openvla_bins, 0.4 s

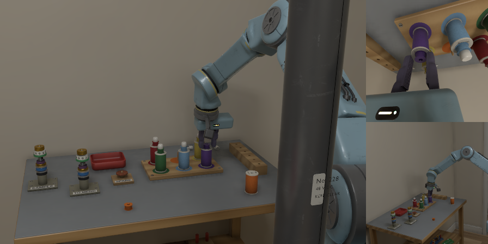R 58 61 1263, -6 87 48, -96 7 -26, 26. Base. Camera 1297, 0 -96 -28

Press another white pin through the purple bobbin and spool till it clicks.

127 120 127 128 128 128 93 128 128 128
